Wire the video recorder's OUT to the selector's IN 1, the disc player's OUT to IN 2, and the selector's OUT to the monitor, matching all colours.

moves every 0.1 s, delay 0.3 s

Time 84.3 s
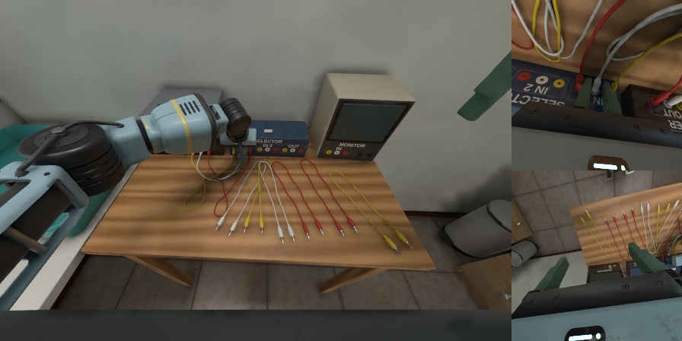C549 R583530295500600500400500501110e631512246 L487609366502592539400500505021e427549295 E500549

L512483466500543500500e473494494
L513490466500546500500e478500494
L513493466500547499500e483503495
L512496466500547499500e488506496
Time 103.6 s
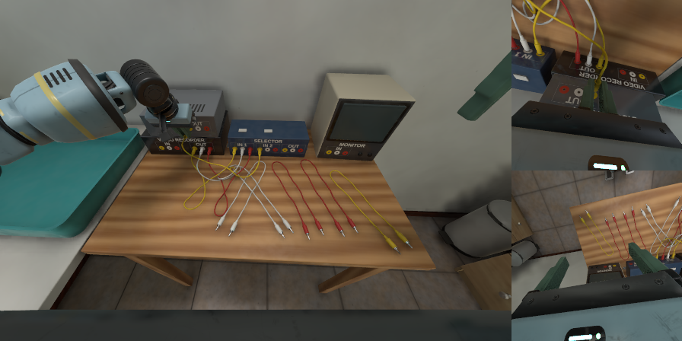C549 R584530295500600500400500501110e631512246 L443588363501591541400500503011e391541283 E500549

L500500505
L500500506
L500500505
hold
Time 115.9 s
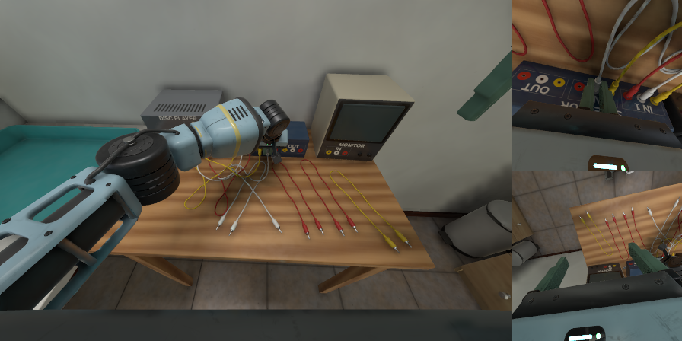C549 R584530295500600501400500501110e632512247 L512611366501591540400499504011e453554294 E500549

L500500498
hold
hold
L500500498499500500510
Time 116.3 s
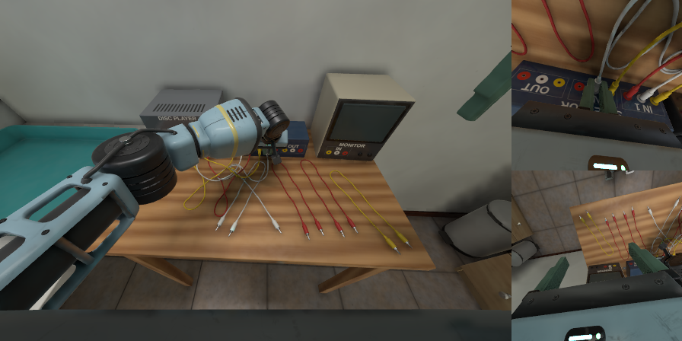C549 R584530295500600500400500501110e632512246 L512611365501591541400500504011e451554294 E500549

hold
L500500499
hold
L500499499
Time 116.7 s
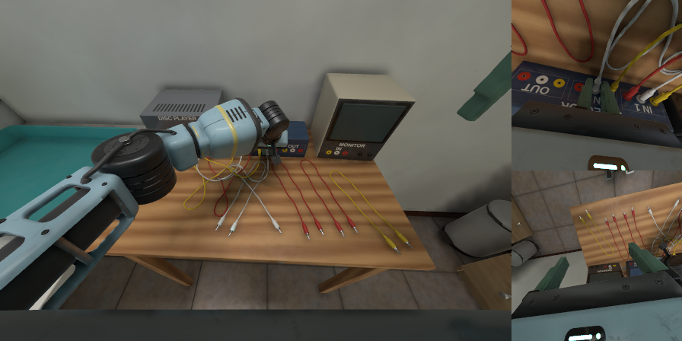C549 R584530295500600500400500501110e632512246 L512611365502591541400500504021e451554294 E500549

L500491495500502500500
L500482489500506500507e483487504
L502476479500517500500
L504475468500529500500
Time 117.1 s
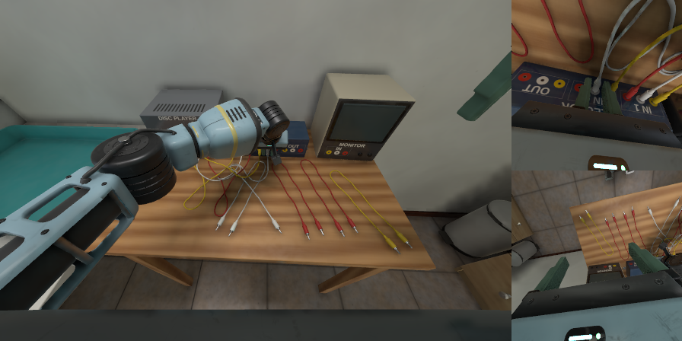C549 R583531295500600500400500501110e631512246 L512610364502591541400500506021e450553294 E500549

L505479463500538499500
L505485462500543500500e462495499
L505492461499545500500e469499498
L506495461499546500500e476503497
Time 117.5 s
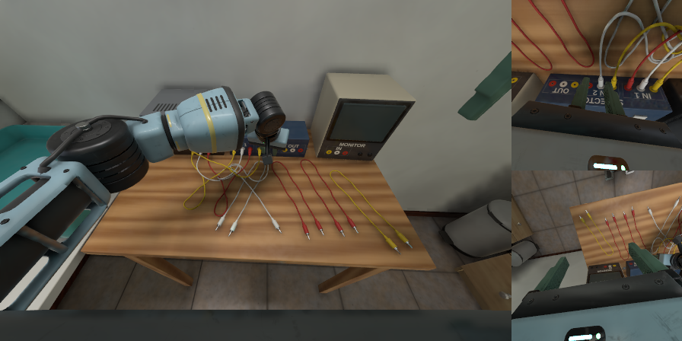C549 R583530295500600500400500501110e631512246 L513600354514591539406499535028e439549296 E500549

L505498461499546500500e482507497
L504499462500546500500e486507497
L503501462500545500500
L502502461500545500500
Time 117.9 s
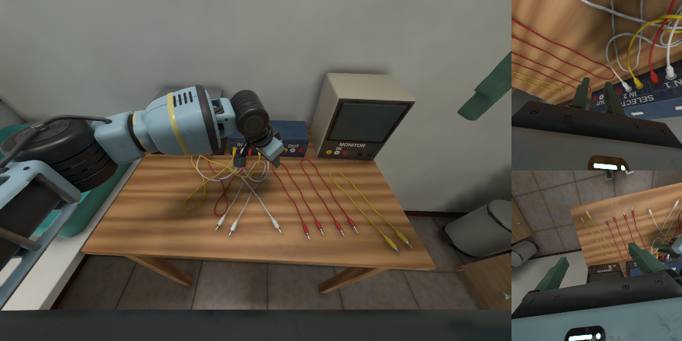C549 R583530295500600501400500501110e632512246 L515597335536591519456499590028e424549295 E500549

L501503461500545500500
L501505462500545500500
L501508462500545500500e512506501
L500510464500543500500e513506501
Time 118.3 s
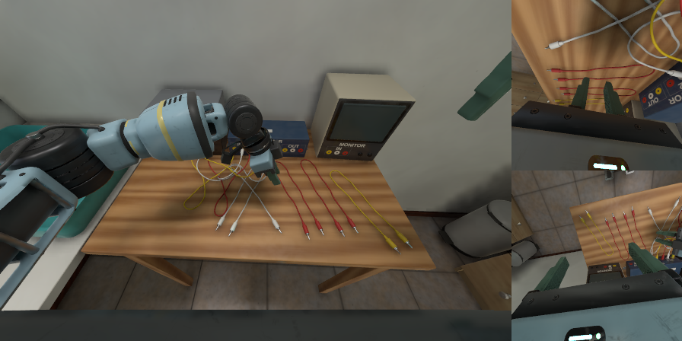C549 R584530295500600500400500501110e632512246 L515597321540591496513499599028e422552294 E500549

L499513468500538500500e514507501
L498516474500531500500
L499516483500520500500
L499516491500510501500
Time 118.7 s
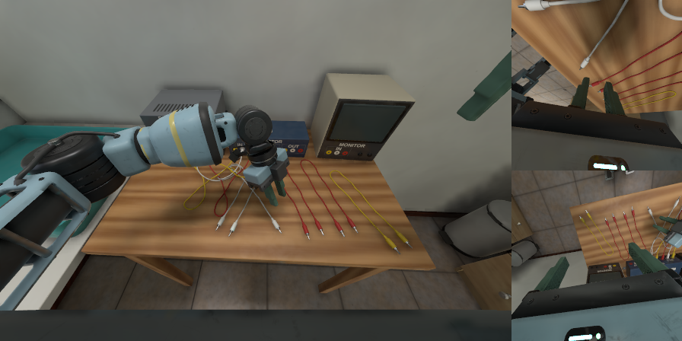C549 R584530295500600500400500501110e631512246 L515602303528591470574499567028e427556294 E500549

L499510496500504501500
hold
hold
L500504499500502500500
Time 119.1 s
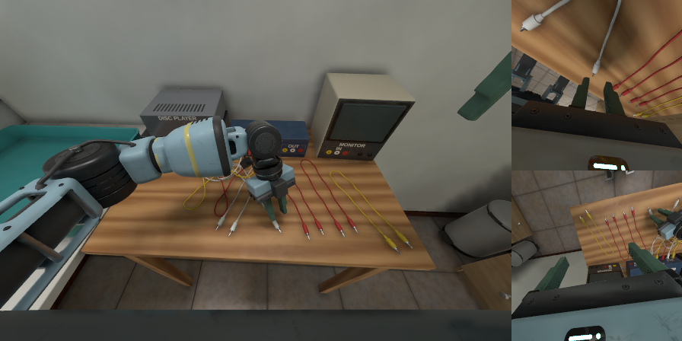C549 R584530295500600500400500501110e631512246 L515608298521592465586500551028e429559294 E500549

L499509498500504500500
L499516498500504500500
L499519498500503500500
L500519498
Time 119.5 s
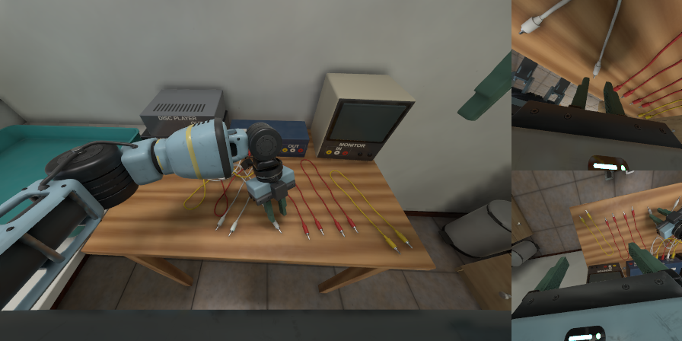C549 R583530295500600500400500501110e631512246 L515610298519592465588500548028e430560294 E500549

L500516499
L500512500
L500508500
L500504500
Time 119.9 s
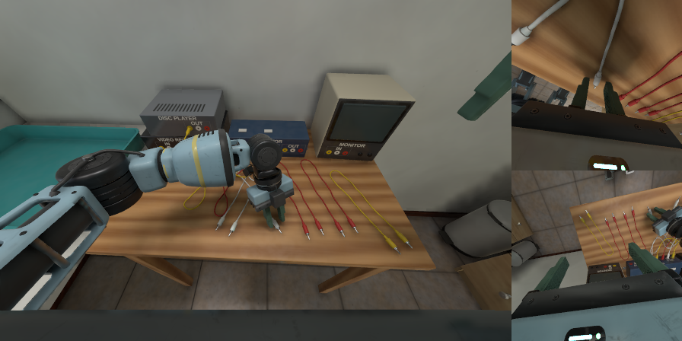C549 R584530295500600500400500501110e631512246 L514617297518591464589500546028e431563293 E500549

hold
hold
L500502500500500500472
hold
hold
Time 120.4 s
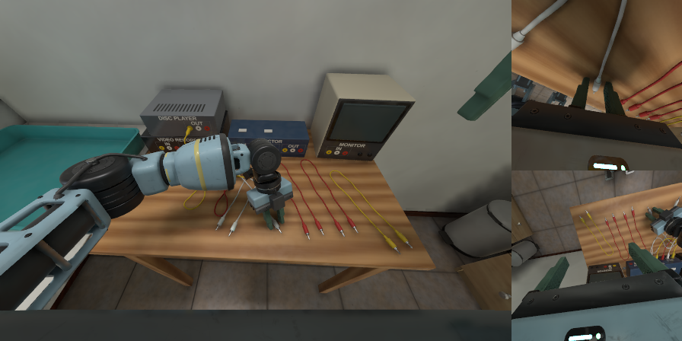C549 R583530295500600500400500501110e631512246 L514619297518592464589500546028e431565293 E500549

hold
L500496501
L499486502500498499500e495491502
L494471507500491499500e487483503
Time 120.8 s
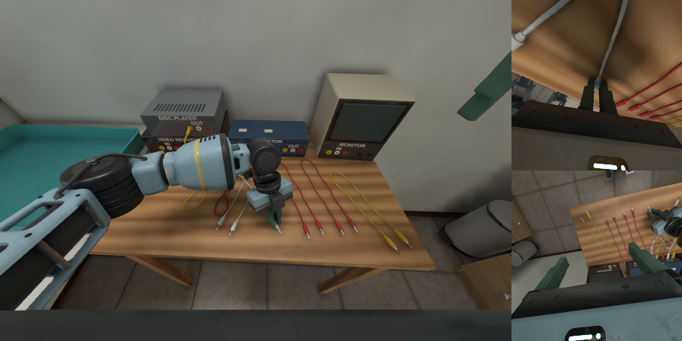C549 R584530295500600500400500501110e632512246 L514619297518592464589500546011e431565293 E500549

L485458515500481500500e475477502
L476453524499469500500e463476499
L469456531499460500500e455477494
L464462535499454500500e454479490
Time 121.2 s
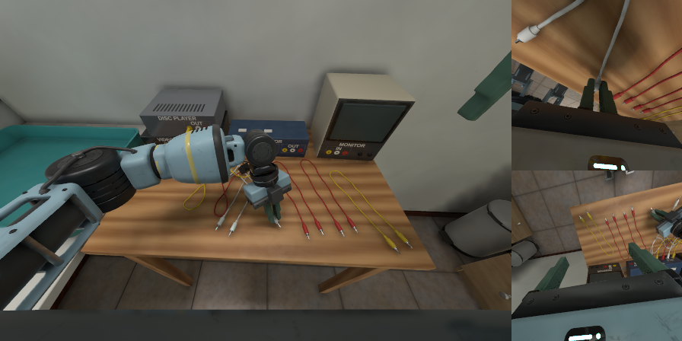C549 R583530295500600500400500501110e631512246 L512611299522591466584500554011e428562293 E500549

L462468537500452500500e454480486
L461476536500452500500
L460480536500452500500
L459483536499452500500
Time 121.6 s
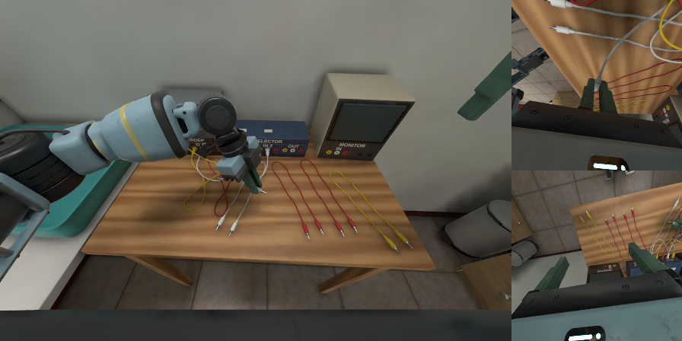C549 R584530295500600500400500501110e632512246 L497591315539591488530500595011e405550290 E500549

L459486536499452500500e477485487
L458490536500451501500e482485489
L457493535500451501500e488489492
L456498535500452500500e493493495
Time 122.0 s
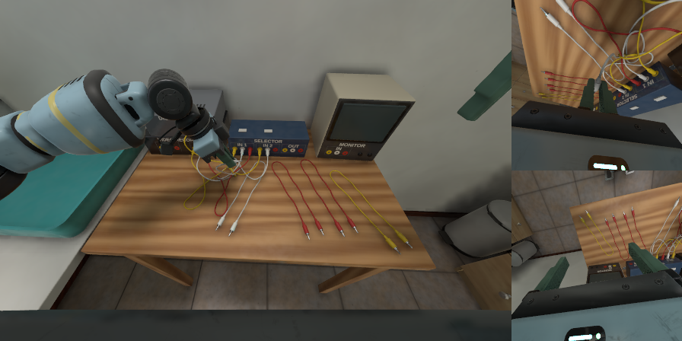C549 R584530295500600500400500501110e632512246 L479584330538591516460500592011e392544283 E500549

L456501537500452500500e499493499
L459506537500456500500
L467510536500464500500
L477513531500475500500
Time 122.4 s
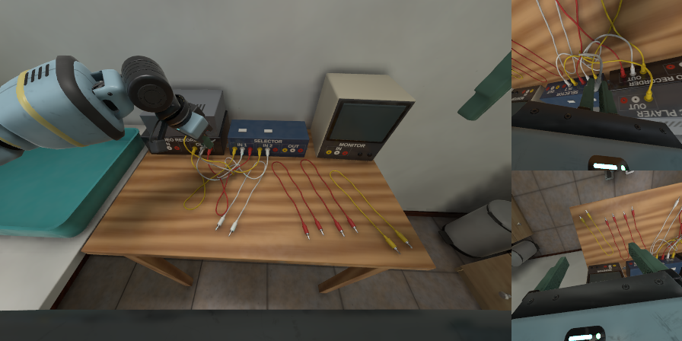C549 R583530295500600501400500501110e632512246 L461582346517591537409500542011e389540281 E500549

L487513523500486501500
L495509514500494501500
hold
hold
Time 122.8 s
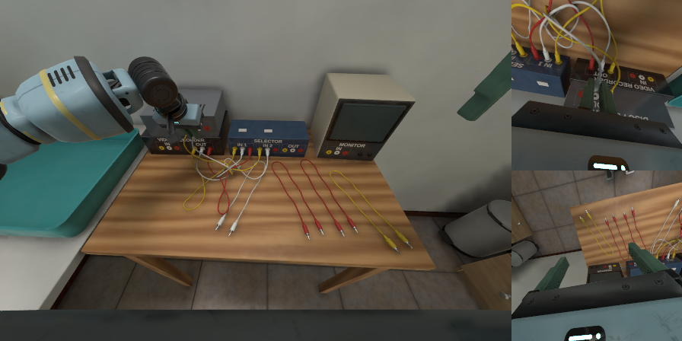C549 R584530295500600500400500501110e632512246 L450587359502591540400500504011e393542284 E500549

L500500500
hold
L500500502
L501500505
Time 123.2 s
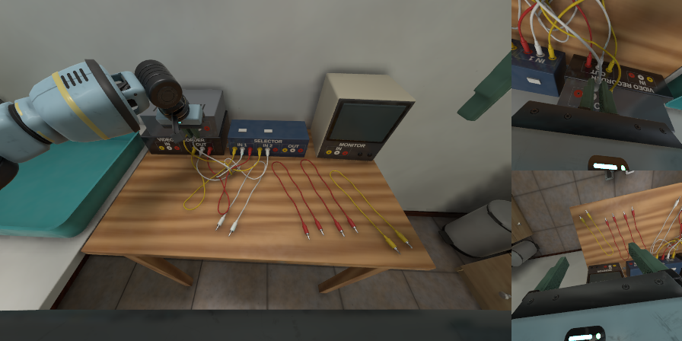C549 R584530295500600500400500501110e631512246 L450588361501591540400500502011e394542285 E500549

L501499507
L501500506
L500500505
L500500504
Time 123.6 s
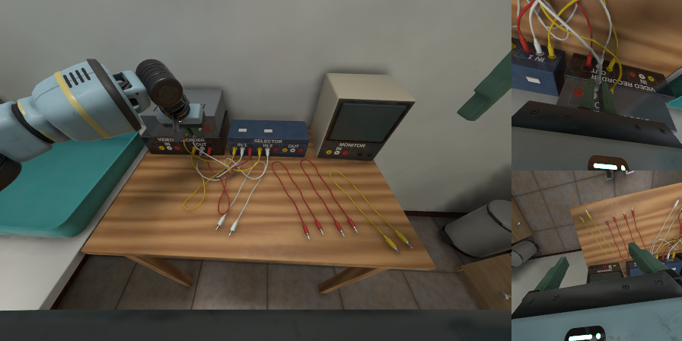C549 R584530295500600500400500501110e631512246 L450588363501592540400500502011e395542285 E500549

L500499505
L500500506
L500500505
hold
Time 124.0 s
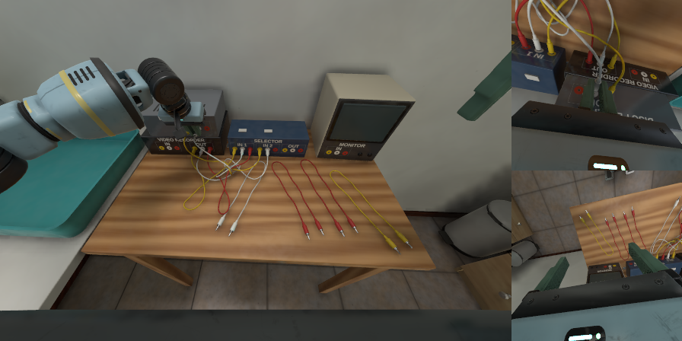C549 R584530295500600500400500501110e632512246 L450588365501592540400500502011e397542286 E500549

L500500503
hold
hold
L500500505502500500500
L500501509503500500500
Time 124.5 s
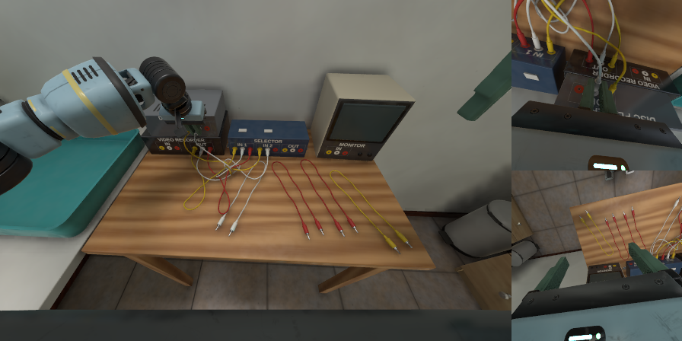C549 R584530295500600501400500501110e632512246 L450588366501592540400500502011e398543287 E500549

L500501511505500499500
L500501513507500499500
L500501513507500500500
L500501512
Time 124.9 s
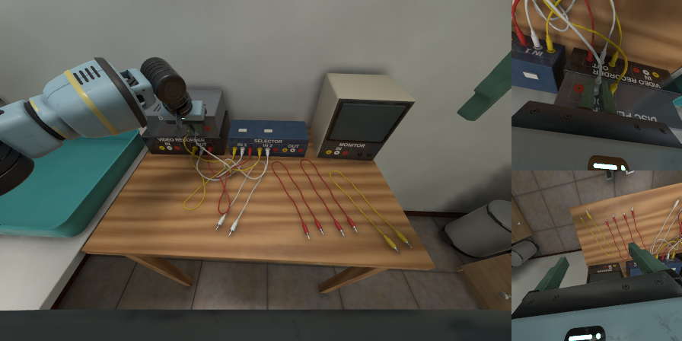C549 R584530295500600501400500501110e632512247 L450588367501591541400500502011e398543287 E500549

L499500511501500500500
L499500510498500500500e507495504
L499500509498500500500
hold
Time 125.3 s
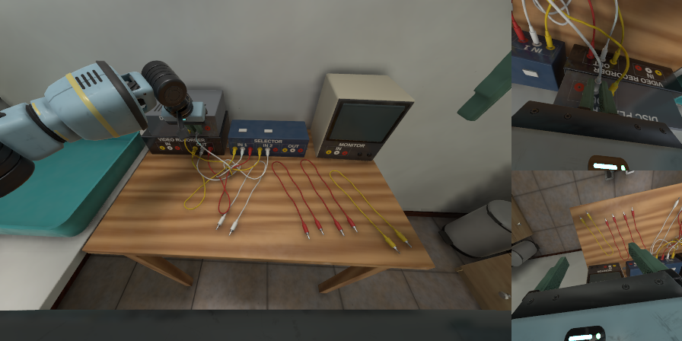C549 R584530295500600501400500501110e632512247 L451588368501590545400500502011e398544287 E500549

hold
hold
L499500506502500500500
L499500503501500500500
L499500501
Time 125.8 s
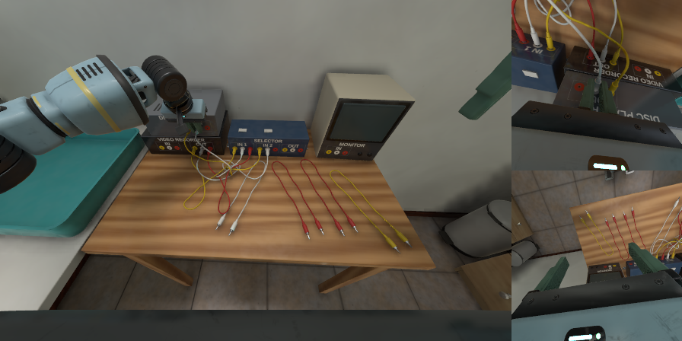C549 R584530295500600501400500501110e631512247 L451587368501592540400500503011e400542288 E500549

L499500499
hold
hold
hold
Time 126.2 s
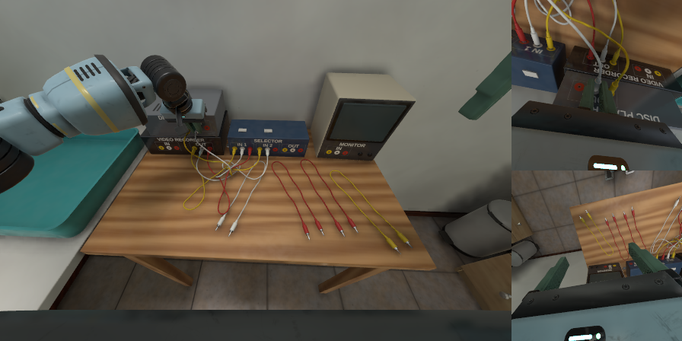C549 R583530295500600500400500501110e631511246 L450587367501591541400500503011e399542287 E500549

L499500499500500500511
hold
L500500499
hold
R498504500501504500460 L500495497
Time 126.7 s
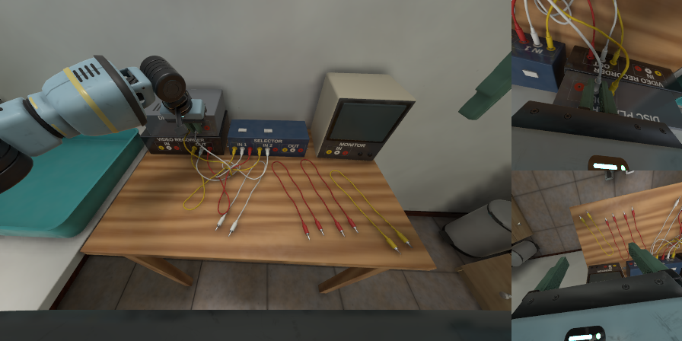C549 R583530295500600500400500501110e631511246 L450587367501591541400500503018e398542287 E500549

R494511501502512500460 L499486491499501500500
R489521502503523499460 L494476480499503500507
R485530502504533499460 L486471466498507500500
R481536502505541498460 L477474454497511500500e460488472
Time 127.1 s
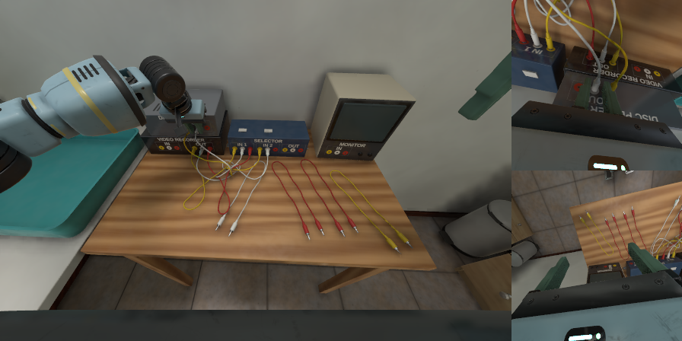C549 R583531295500600501400500503102e632512246 L450587367501591541400500503022e398541287 E500549

R480539502506546497470e496505512 L471479446496514501500e455491466
R479540502505548495500e492502517 L468487442495516501500e457496459
R480541502504549495500e486497521 L466493440494518501500e458500456
R480539502504549494500e481493524 L466496440494518501500e461502452
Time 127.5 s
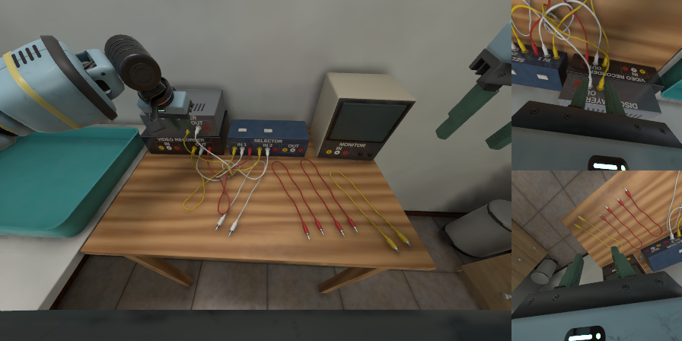C549 R576545296505600507416501554037e631514249 L443575351506592538401500515029e382536275 E500549

R480539501503549493500e477494528 L466498440494517502500e466503450
R479539500501549493500e473495531 L468499445495516502500e472503452
R479539499500549493500 L473500452496514502500
R479539498499548493500 L479501462497511502500
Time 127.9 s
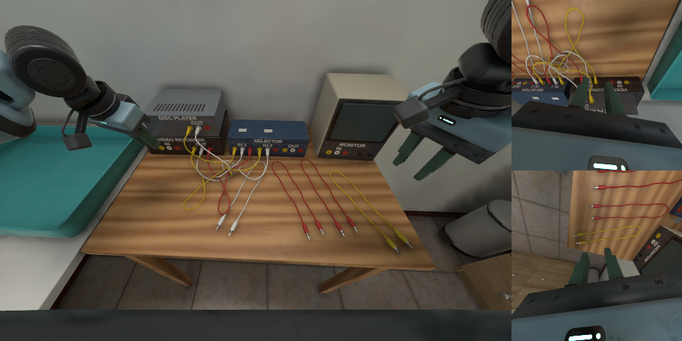C549 R568560297517598506464501593028e626513256 L430572329512595530407500537029e368537261 E500549

R478540498498548493500 L485501473497508501500
R477541499497549494500e474512526 L491500484498505501500
R476542499496548495500e478515522 L496501493
R478541499496544496500e483519518
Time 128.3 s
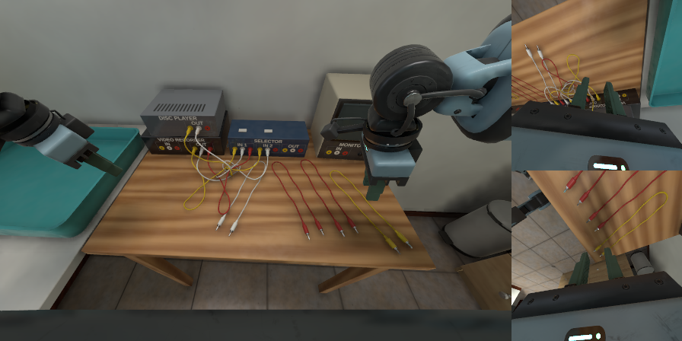C549 R559577297526596490534501594028e614513270 L419572308514596523416499555029e358538242 E500549

R480540499496538497500
R485534499497528498500
R491526500498517499500
R496516500499508500500
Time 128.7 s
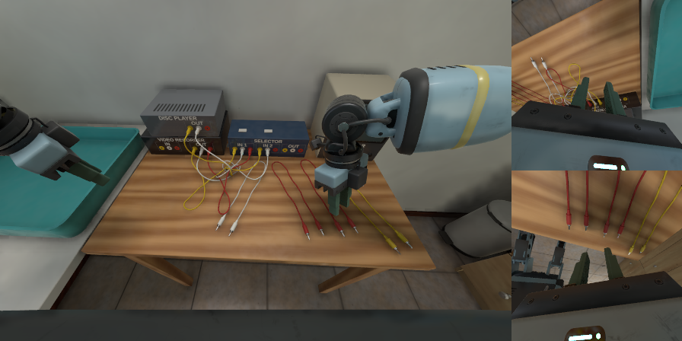C549 R549595296519593468587500550028e604520280 L416572304514597521419500558029e357539238 E500549

R499507500
hold
hold
hold
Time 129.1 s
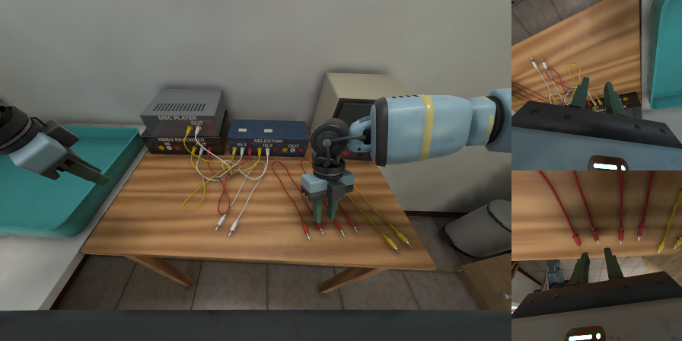C549 R545607296510591460597500523028e601527283 L416572304514597521419500558029e357539238 E500549

hold
R500504502
R501509504500501500500
R501516504
R501519503501501500500
R501519502
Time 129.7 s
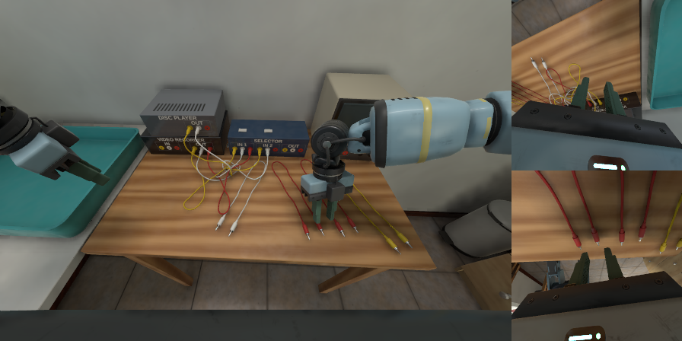C549 R545609297509591460597500523028e601528284 L416572304514597521419500558029e357539238 E500549

R501516501
R500512500
R500508500
R500505500
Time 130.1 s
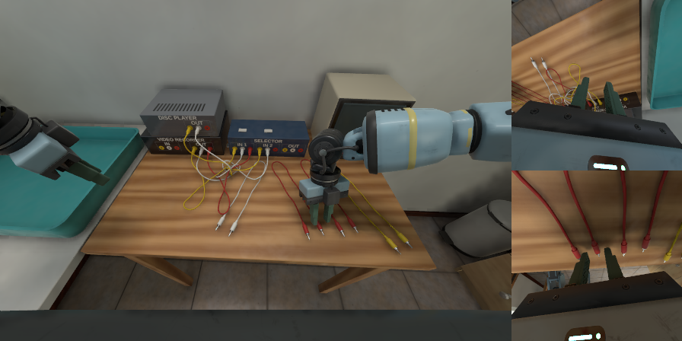C549 R545615298509591461598500521028e601531285 L416572304514597521419500558029e357539238 E500549

hold
hold
hold
R500502500
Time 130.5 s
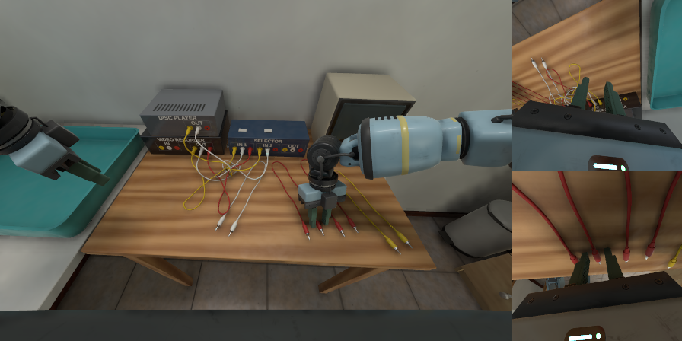C549 R545619298509592461598500521028e600534285 L416572304514597521419500558029e357539238 E500549

R500504499
R500504499
hold
hold
R500504499499500500472
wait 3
R500504498500500501500
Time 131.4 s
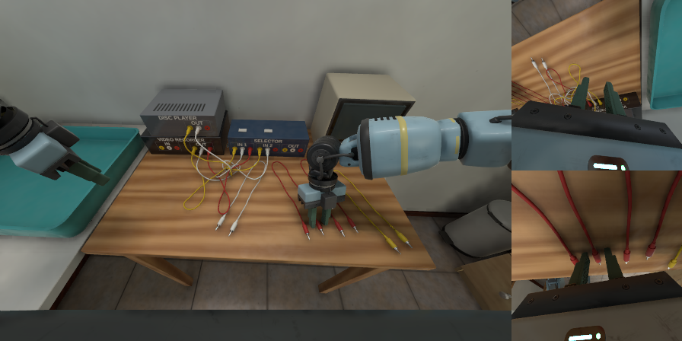C549 R545620298509591461598499521025e600534286 L416572304514597521419500558029e357539238 E500549

Re500500500
R500499499500499500500
R500489500500498500500
R499476506500490500500
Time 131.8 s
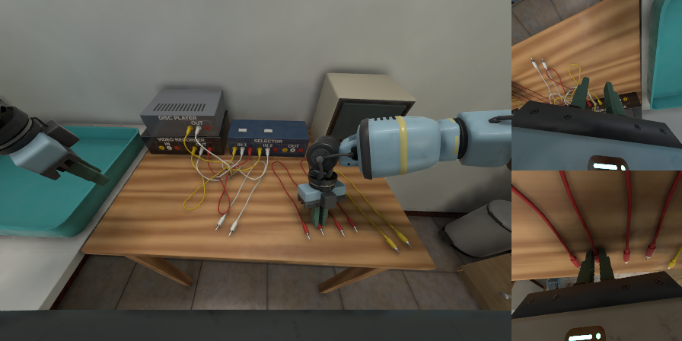C549 R545620298509591461598500521010e600534286 L416572304514597521419500558029e357539238 E500549

R497465513500477500500
R495464520500466500500e478479506
R495471525500459500500e472482508
R494479527500455500500
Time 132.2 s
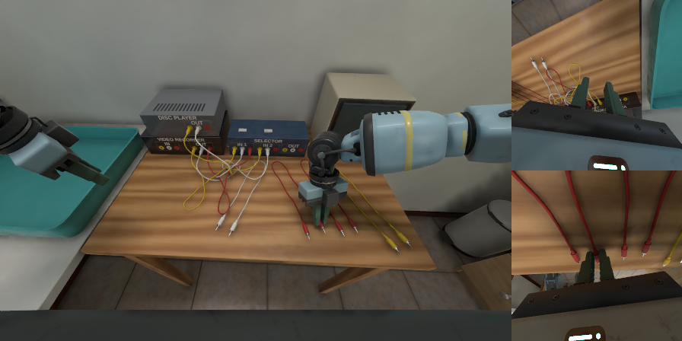C549 R545615299511592461596500527010e600531285 L416572304514597521419500558029e357539238 E500549

R493485527500454500500
R493489527500454500500
R492492527500455500500e485491502
R491494527500455500500
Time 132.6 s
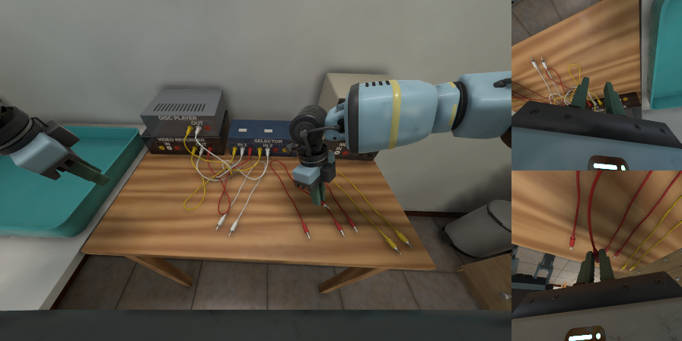C549 R543602309530591473566500575010e590524288 L416572304514597521419500558029e357539238 E500549

R490495527501454501500
R489498527500454501500
R489499527500454501500
R488501527500454500500e505498498
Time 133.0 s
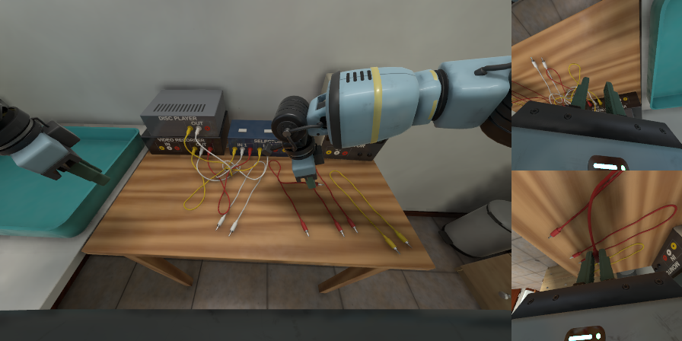C549 R539598322541591502496500600010e582521290 L416573304514597521419500558029e357539238 E500549

R487503527500454500500e506499498
R486504527500455501500e510503498
R486507528500456501500e511508499
R488510529501460501500
